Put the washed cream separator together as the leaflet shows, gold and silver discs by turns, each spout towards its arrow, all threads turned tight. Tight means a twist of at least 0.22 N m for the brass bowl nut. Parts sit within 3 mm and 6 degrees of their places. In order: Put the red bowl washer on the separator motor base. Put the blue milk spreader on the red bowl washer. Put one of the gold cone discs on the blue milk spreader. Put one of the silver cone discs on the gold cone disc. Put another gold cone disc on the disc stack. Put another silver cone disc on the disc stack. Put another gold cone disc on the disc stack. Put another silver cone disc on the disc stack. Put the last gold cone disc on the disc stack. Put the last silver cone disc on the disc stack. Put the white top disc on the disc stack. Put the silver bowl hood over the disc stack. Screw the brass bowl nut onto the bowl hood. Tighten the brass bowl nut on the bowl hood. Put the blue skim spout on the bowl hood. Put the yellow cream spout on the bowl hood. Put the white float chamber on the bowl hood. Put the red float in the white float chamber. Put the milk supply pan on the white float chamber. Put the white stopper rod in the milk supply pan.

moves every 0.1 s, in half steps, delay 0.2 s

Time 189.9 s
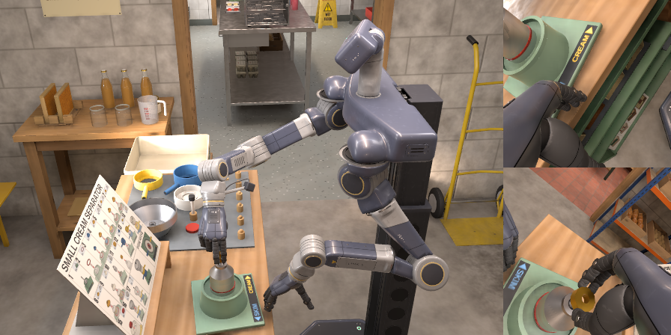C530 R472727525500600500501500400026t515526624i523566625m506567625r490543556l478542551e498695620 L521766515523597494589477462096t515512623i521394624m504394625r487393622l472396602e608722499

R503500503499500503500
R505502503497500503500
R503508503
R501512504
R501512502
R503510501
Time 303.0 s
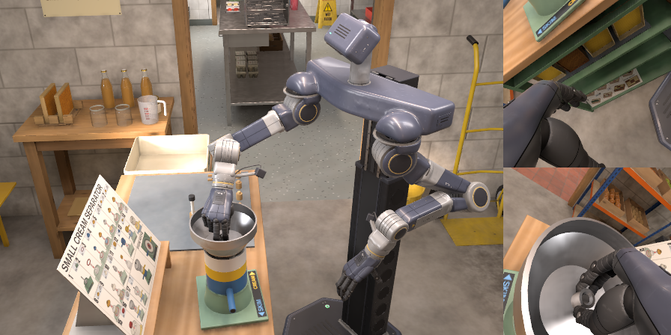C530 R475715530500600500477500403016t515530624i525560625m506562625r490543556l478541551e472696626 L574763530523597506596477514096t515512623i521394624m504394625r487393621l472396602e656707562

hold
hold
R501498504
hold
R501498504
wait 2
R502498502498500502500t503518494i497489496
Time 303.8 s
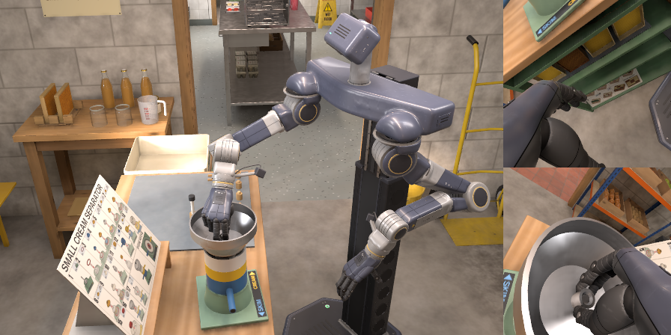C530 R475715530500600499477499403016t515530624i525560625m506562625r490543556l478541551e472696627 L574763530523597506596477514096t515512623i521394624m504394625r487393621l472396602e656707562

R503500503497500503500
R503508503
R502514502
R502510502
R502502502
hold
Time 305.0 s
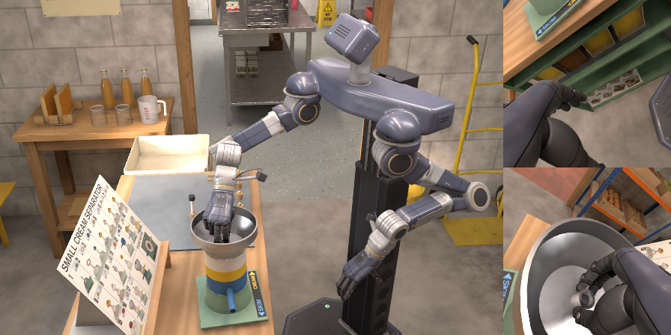C530 R475718530499600498477498403018t515528624i524560625m506562625r490543556l478541551e473698628 L574763530523597506596477514096t515512623i521394624m504394625r487393621l472396602e656707562

Rt501493500i500510500m500508500r500499502l500499501
Rt501492500i500512500m500510500r500497503l501497503
Rr500498506l501498505
Rt500497500r500499504l500499503
Ri499501500l500500502
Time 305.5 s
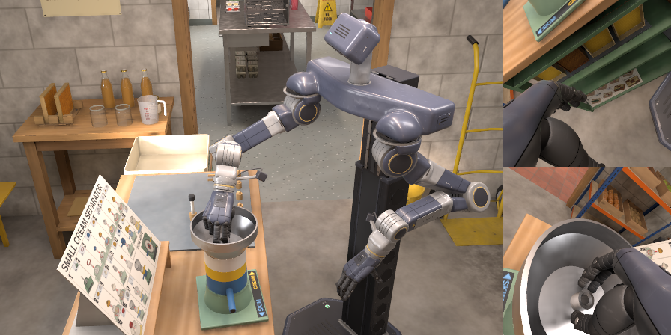C530 R475718530499600498477498403038t515520624i524573625m506573625r490540558l479539553e473698628 L574763530523597506596477514096t515512623i521394624m504394625r487393621l472396602e656707562

Rr500500502l500500502
hold
R502486502r500500502l501500502
R502466502r500500502l501500502
R501440504r500500502
R499418506r500500502e485452486
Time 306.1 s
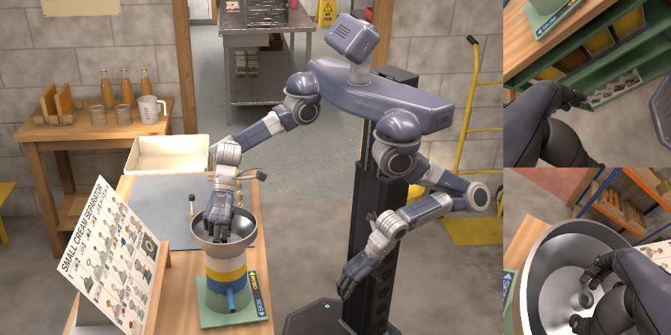C530 R475717530499600498477498403042t515518624i523575625m506575625r490540563l478539558e473698628 L574763530523597506596477514096t515512623i521394624m504394625r487393621l472396602e656707562

R492414527l500500501e481452504
R479422565e480468534
R467446599e483490568
R461474618
R459500626502500498500
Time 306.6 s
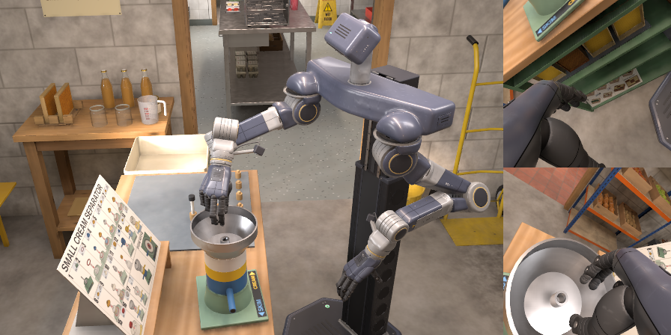C530 R473698537498600498477498403042t515518624i523575625m506575625r490540566l479539560e469688629 L574763529523597506596477514096t515512623i521394624m504394625r487393621l472396602e656707562

R459516626
R460524624e525542600
R460530622502498498500e533542598
R461536620e544544588
R461540618e552544579
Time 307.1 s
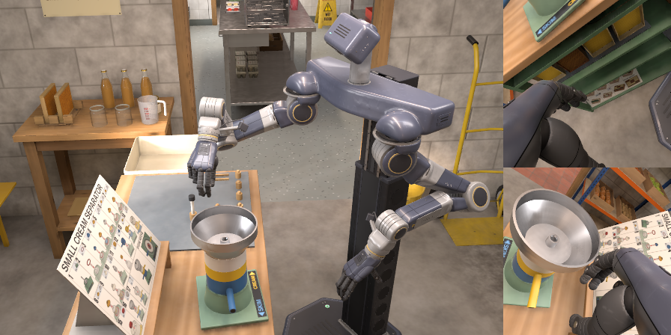C530 R461698573499600499477498403042t515518624i523575625m506575625r490540566l479539560e473698660 L574763530523597506596477514096t515512623i521394624m504394625r487393621l472396602e656707562

R461544616e558542570
R462548614502500498500e558540560
R462554612e560538552
R463558609e560534544
R466564605e560532534
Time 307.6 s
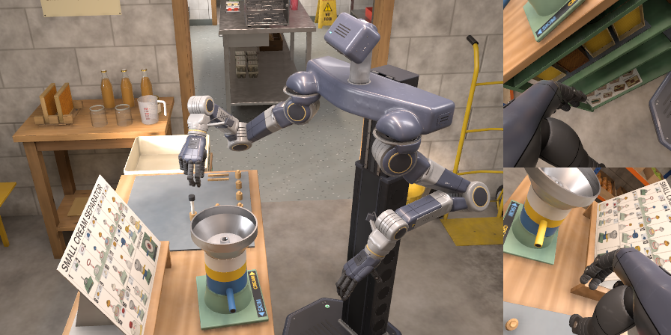C530 R451709601500600499478499403042t515518624i523575625m506575625r490540566l479539560e485708676 L574763530523597506596477514096t515512623i521394624m504394625r487393621l472396602e656707562

R469570602e556530525
R472578590e551528518
R478584571
R486576546
R496560520
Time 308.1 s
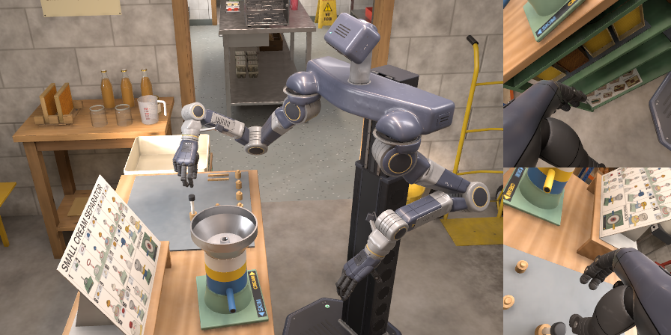C530 R441727629500600499477499403042t515518624i523575625m506575625r490540566l479539560e501717684 L574763530523597506596477514096t515512623i521394624m504394625r487393621l472396602e656707562

R501536504
R502514498
hold
hold
hold
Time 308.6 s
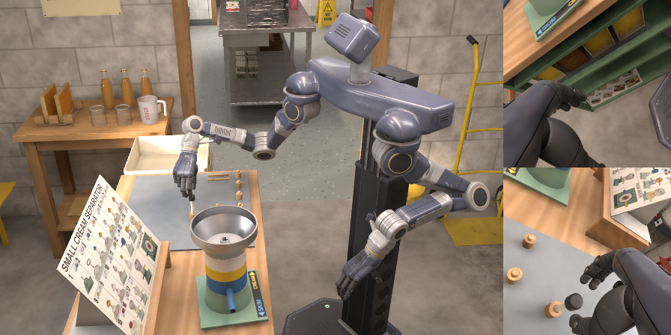C530 R439741635500600500477500403042t515518624i523575625m506575625r490540566l479539560e507722683 L574763530523597506596477514096t515512623i521394624m504394625r487393621l472396602e656707562

hold
hold
R502498498
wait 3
R502514498t500505500i500495500m501495500
R502526498
R502528498i500496500m500496500
R502522500t500503500
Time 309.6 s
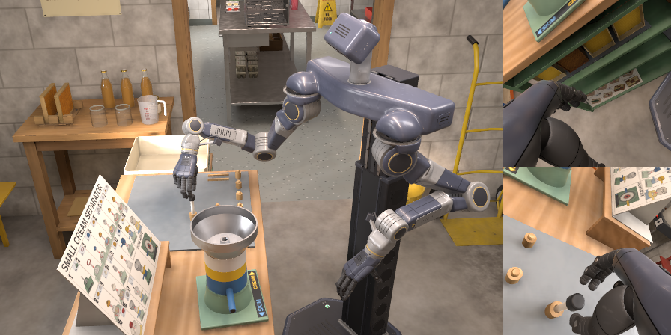C530 R439743635500600500478500403037t515521624i523573625m506573625r490540566l479539560e508722682 L574763530523597506596477514096t515512623i521394624m504394625r487393621l472396602e656707562

R502512500t500509498i500496499m500496499r500501498l500501498
Rt500501500i500499500m500499500r500501500l500501500
Rr500500501
Rl500500501
hold
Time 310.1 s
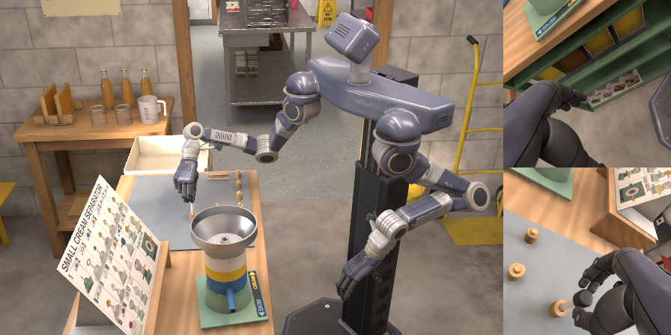C530 R439747635500600500477500403027t515527624i523569625m506569625r490541565l479540559e510724681 L574763530523597506596477514096t515512623i521394624m504394625r487393621l472396602e656707562

Rt500504500i500495500m500496500
hold
Rt500504500i500495500m500495500
Rt500504500i500495500m500495500
Ri500495500m500495500
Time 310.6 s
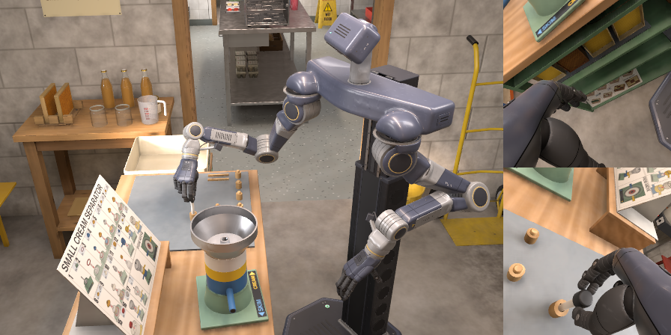C530 R439747635500600500477500403022t515528624i523565625m506566625r490540566l478539560e510724681 L574763530523597506596477514096t515512623i521394624m504394625r487393621l472396602e656707562

Rt500499500i500497500m500495500
Rt500504499i500499499m500499499r500500499
Rt501509498i500498499m500499499r500500497l501500498
Rt501514496i499496498m500498498
Rt501511497m500496498r500500497l501500497
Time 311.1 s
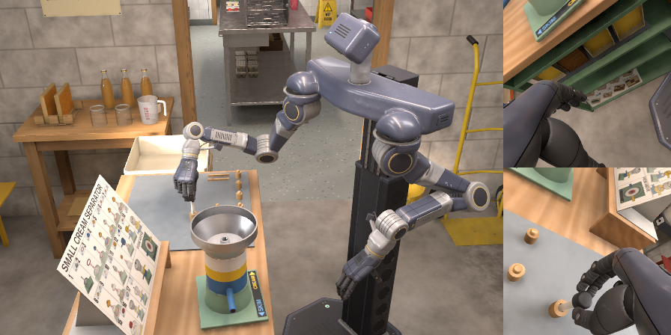C530 R439747635500600500477500403019t515528624i524562625m506562625r490540566l478539560e509724681 L574763530523597506596477514096t515512623i521394624m504394625r487393621l472396602e656707562

Rt501511497i499493498m500494498r500500497
Rt501510498r500500497l500500498
Rr500500497l500500498
Rt501511497r500500497l500500498
hold
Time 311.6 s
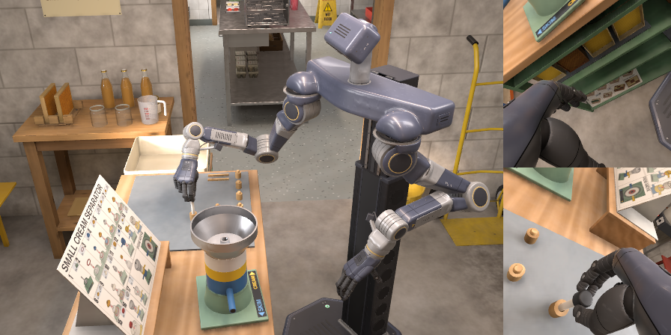C530 R439747635500600500477500403017t515530624i524561625m507562625r490540561l479540556e510724681 L574763530523597506596477514096t515512623i521394624m504394625r487393621l472396602e656707562

Ri499495499r500501497l500501498
hold
R502486500
R502466500i499494498r499501499l500501498
R503440497e478476518
R504416493
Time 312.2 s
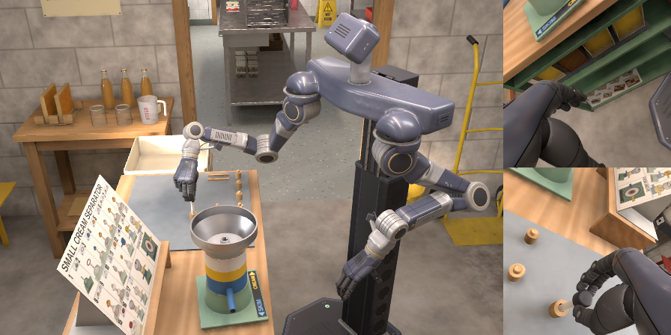C530 R439746635500600500477500403017t515530624i524562626m507562625r491541557l479541553e509724681 L574763530523597506596477514096t515512623i521394624m504394625r487393621l472396602e656707562

R509400479r500502499
R515390460
R521392441
R526398428e440450493
R531404419e438446486
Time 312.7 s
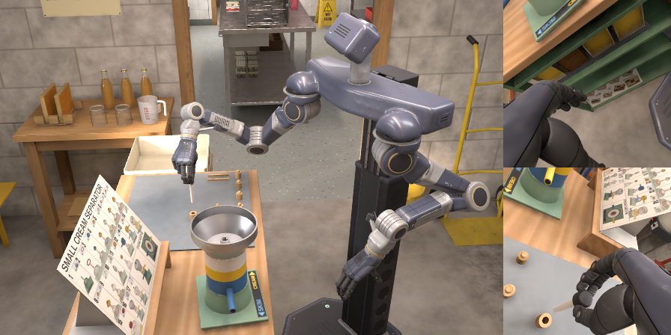C530 R441724630500600500477500403017t515530624i524561625m507562625r490543556l478541551e499715685 L574763530523597506596477514096t515512623i521394624m504394625r487393621l472396602e656707562

R532412413e434446473
R533418407e435446461
R536424404e437442451
R536428402e441440444
R537434398e445438436
